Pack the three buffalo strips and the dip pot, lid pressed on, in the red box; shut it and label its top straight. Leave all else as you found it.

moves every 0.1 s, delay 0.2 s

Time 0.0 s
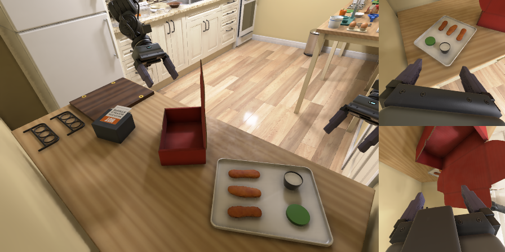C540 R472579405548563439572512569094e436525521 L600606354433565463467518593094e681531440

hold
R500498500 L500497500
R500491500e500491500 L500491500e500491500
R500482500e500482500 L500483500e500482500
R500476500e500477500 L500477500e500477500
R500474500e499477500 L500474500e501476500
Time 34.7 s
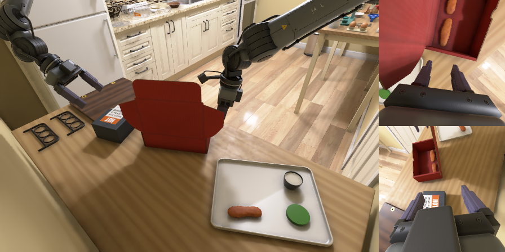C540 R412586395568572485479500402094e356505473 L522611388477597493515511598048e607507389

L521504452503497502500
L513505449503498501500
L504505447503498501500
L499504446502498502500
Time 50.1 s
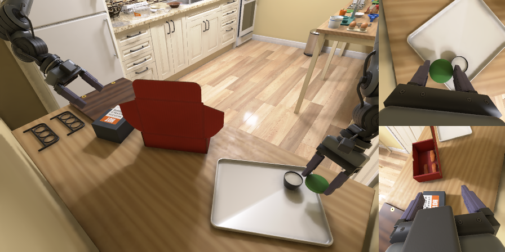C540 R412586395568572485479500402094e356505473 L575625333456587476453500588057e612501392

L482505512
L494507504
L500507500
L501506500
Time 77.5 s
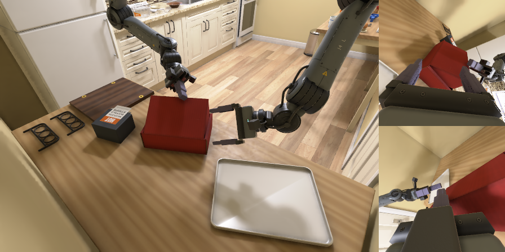C540 R486597406523524406427569500000e414549511 L506610378409531526497430571094e600523396

L495503503
L499501500500500500500
hold
hold
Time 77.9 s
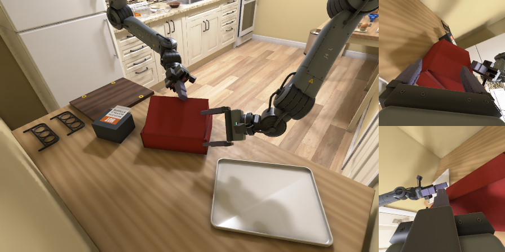C540 R486597406523524406427569500000e414549511 L502612379409531527498430571094e598525396

L487507505
L476513509501500499500
L476512509
R500500501501500500500 L485508505
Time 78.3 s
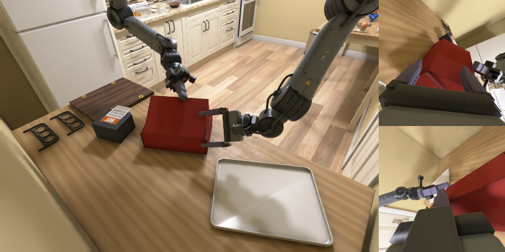C540 R486597406523524406427569500000e414549511 L497614381409531528498429571094e594528396

R500497504504500501500 L493504502
R502496510507500502500
R506501524509500502500
R509508535510500502500
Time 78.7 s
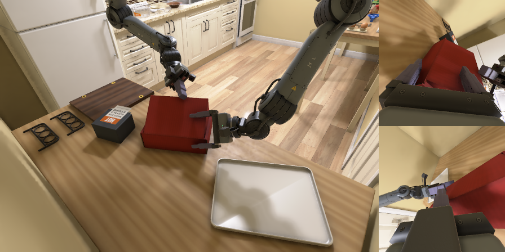C540 R486596408522530407426567504000e414548513 L493617382409531528497429570094e591530396

R508520532509500502500 L500500502
R506529521508500502500 L500500502501500500500
R502525505
R500516494
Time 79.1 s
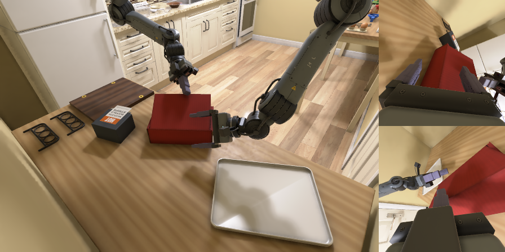C540 R489604420521543412424564513000e416546519 L493617383409531528497429570094e591530396

R498510488
R498507488
R498506489
R498505490
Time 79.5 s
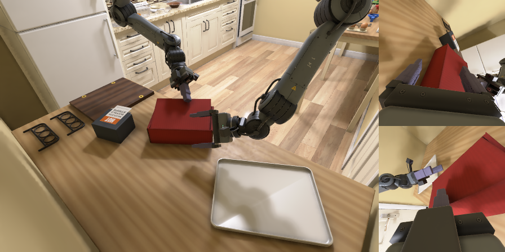C540 R489609418521543412424564513000e418547517 L493617383409531528497428570094e591530396

R498504492 L501500500499500500500
R498504495 L501500500498501500500
R499506499e499502495 L501501501495501499500
R500508502 L501503502493500499500
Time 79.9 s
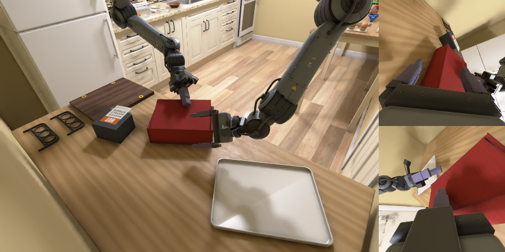C540 R489611414522544413424564513000e418549514 L493617383409531528498429571094e591530396

R501510505 L502504504490500498500
R501509509 L501504503488500498500
R503500516 L501505503487500500500
R502492522501501500530 L501506503486500502500
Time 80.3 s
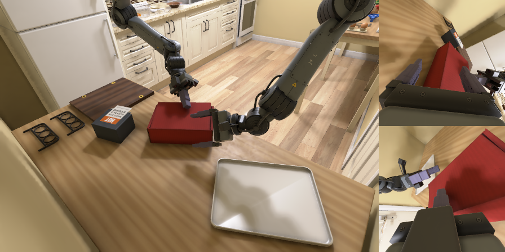C540 R489614415521543412424564513000e419549513 L494618384410537524496439579094e594529397

R489489519500505496500 L501506502485500503500
R474489512498510491500 L501506502485500503500
R466489509497513489500 L499506501487500502500
R465489509498514489500 L500505501489500502500
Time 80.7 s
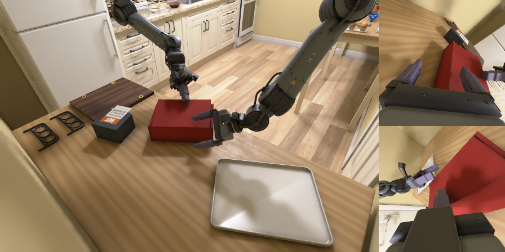C540 R486611423519542411428567517000e418547519 L494620385409538516498457590094e596529400

R466489509498513490500e491490514 L501506502490500502500
R469490509498512491500e492491511 L502508504491500500500
R480494506498508494500 L502509504494500499500
hold
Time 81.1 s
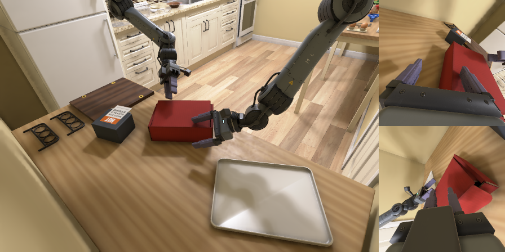C540 R471606427507537407444578527030e413542526 L494620385407535510500472596094e596530402

hold
hold
hold
hold
R500500502
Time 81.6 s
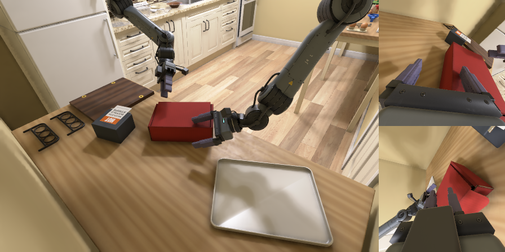C540 R468605427504536407448581529030e412540528 L494620385406534510500473596094e596531402

R501500503
hold
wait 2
R485497505500506495500 L509491497
R470495509499511491500 L518474491
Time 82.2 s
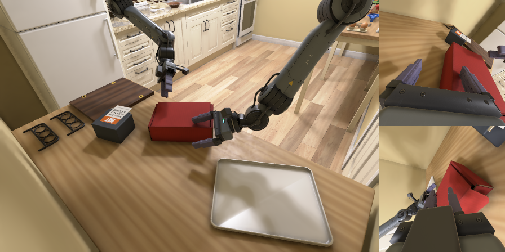C540 R468605428504536407448581529030e413540528 L494620385406534510500473596094e596531402

R467496509498513489500 L528466486
R466498507497513489500 L536471487
R466501508497513490500 L540476490
R466504507498513490500e500496505 L541478491
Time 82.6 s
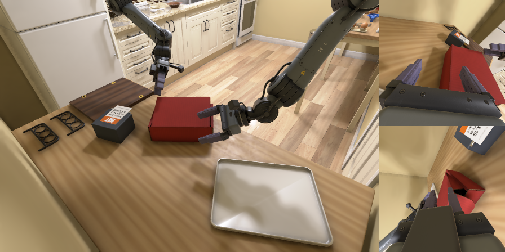C540 R458604431495534406462586533030e411537532 L501611381407537509499475597094e604522401

R466507506498514490500e501498504 L542478490
R466510506498514490500e503499503 L539479491
R467512506498513489500 L524487495
R467513506498513489500
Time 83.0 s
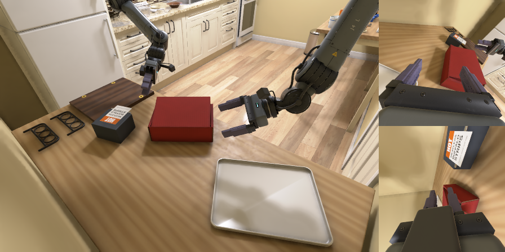C540 R441606434480533408486592536030e411535535 L521600376408537509499476597094e616504401

R468513506498513490500
R473512505498512491500
R482508503499508494500 L501500500
R491504502
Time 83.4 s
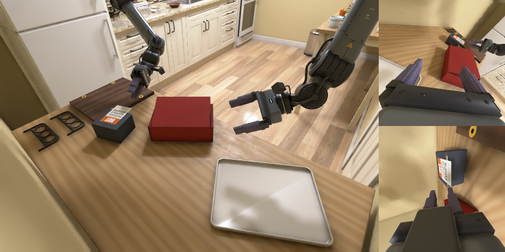C540 R428611437469534411506594534030e413535536 L525598376407537509499476597094e617502401

R497502501
hold
hold
hold
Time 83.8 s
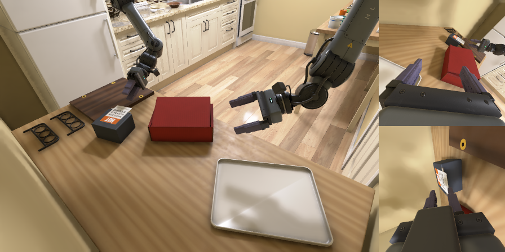C540 R423613438465535413513594532030e414535536 L525598376407537509499476597094e617502401

hold
R500500499
R500500498
hold
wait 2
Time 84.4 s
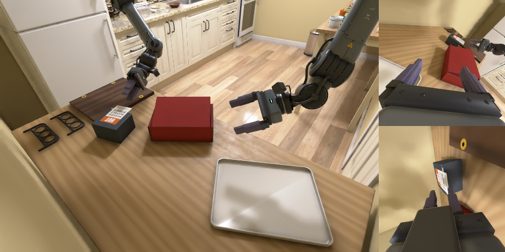C540 R423613437465535413513594532030e414535536 L525598376407537509499476597094e617502401

R518500514500493500470 L494505506505499500500
R537500527500486500500 L489510512511498500500
R544501533500483500500 L487512517513497500500
R545502528500483500500e492493504 L487510514512497499500
R546505520500482500500 L488510514512498499500
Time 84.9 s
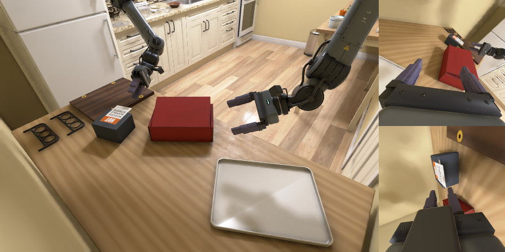C540 R431613443474535410509594533030e413533539 L523600378407536510498468595094e616505401

R547509512500482500500 L487511514513498500500
R548513503500482500500 L487511514513497500500
R550516494500482499500 L488511514512497500500
R550519487500482500500 L488511514512498500500
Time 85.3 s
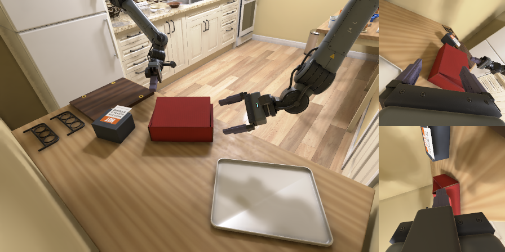C540 R451615452499535406500594535000e411532539 L517604385407534513494450587094e613511402

R549521483500482500500e504522473 L487510514512498500500
R549521482500482500500e505522469 L487510514512497499500
R545520483500483500500 L488510514512497499500
R527512490501490500500 L493506508507499500500
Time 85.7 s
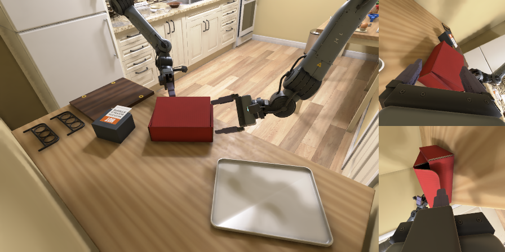C540 R473623448524534409491594533000e413539530 L512609391406531516491435576094e609518404

R508504496 L498502503502500500500
hold
R500500500
R500501498 L498501500
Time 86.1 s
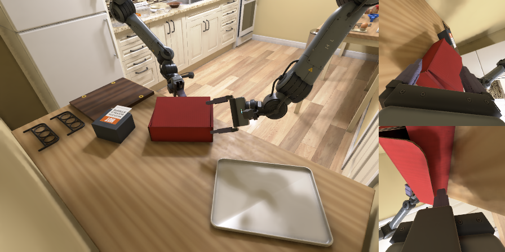C540 R486629443537534414486594531000e416545522 L508612395406530517489427567094e607521406

R504505489 L488505502
R507509481 L479510504
R507508481 L478510504
R506505487 L484508504
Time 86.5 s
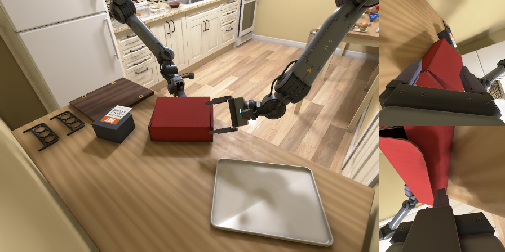C540 R487630441538535414486594532000e417545521 L506613395406530517489427567094e606523406

R503497494 L492504502
R500489499
R500484502
R500481501
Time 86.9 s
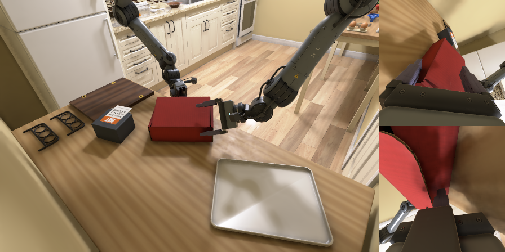C540 R489631435538534414486594531000e420548517 L499616397406530517489427568094e602528406

R500480499 L500500500
R500479498e486495503
R500480498
R500482496
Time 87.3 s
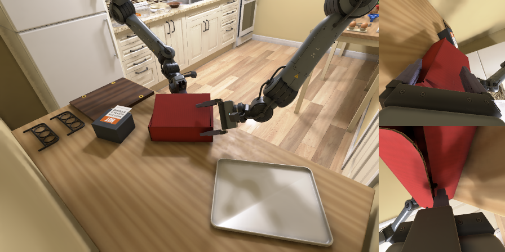C540 R489622435537535414486594532000e413545521 L499616397406530517489427568094e602528406

R500486497
R499490499
R496493507
R494495516
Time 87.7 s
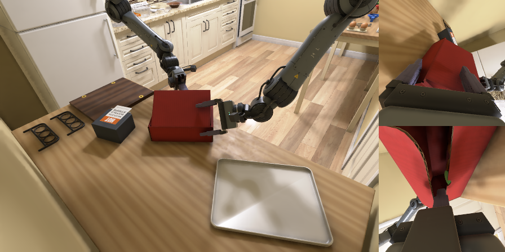C540 R489615434537535414486594532000e411544522 L499616397406530517489427568094e602528406

R498492522501500500500
R505487521502500501500
R512476510503500501500
R514470496503500501500
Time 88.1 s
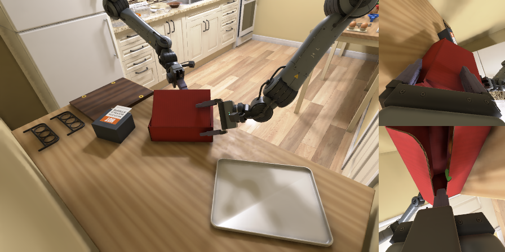C540 R488612440538535414486594532000e408540526 L499616397406530517489427568094e602528406

R512479484503500501500
R509493479502500501500
R504499485e503507490
hold
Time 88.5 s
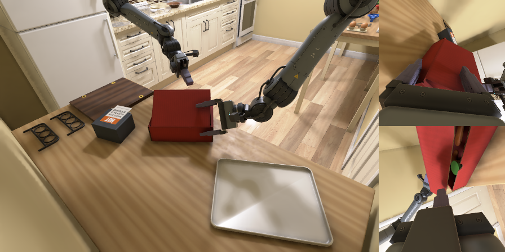C540 R493602440537540416484592537000e408539528 L499616397406530517489427568094e602528406

hold
hold
R501506496
R501512493 L499501501499501500500
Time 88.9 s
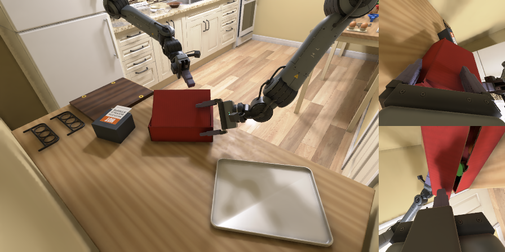C540 R494602436537541416484591537000e408540526 L499616397406530517489427568094e602528406

R500513491
R499512491
R499510489
R499509488 L501500500
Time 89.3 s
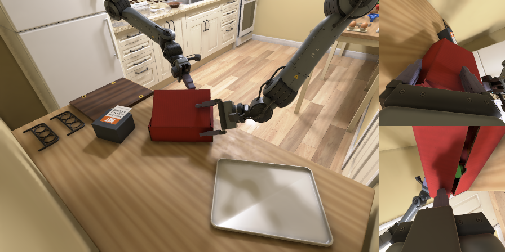C540 R494606434537541416484591537000e410542524 L499616397406530518489428568094e601528406

R499507489 L501500500499500500500
R499505491
R499504494 L500501501499500499500
R499503496 L500501501498500499500
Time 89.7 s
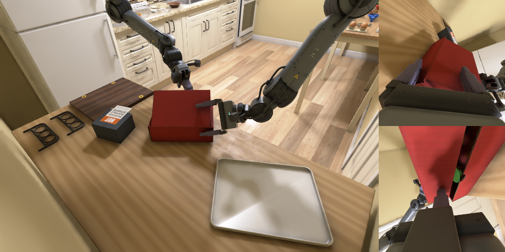C540 R494610429537541416484591537000e412544520 L499616397406530517489428569094e602528406

R500502497
hold
hold
hold
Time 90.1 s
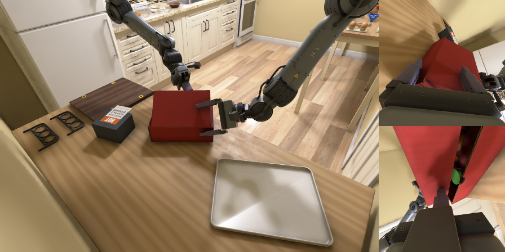C540 R493611428537541416484591537000e412545520 L499617397406531517489429570094e602527406

R500502499 L500501501498500499500
R500504500 L501502501495500499500
R500505501 L501503502493500498500
R500506502 L502504503492501497500
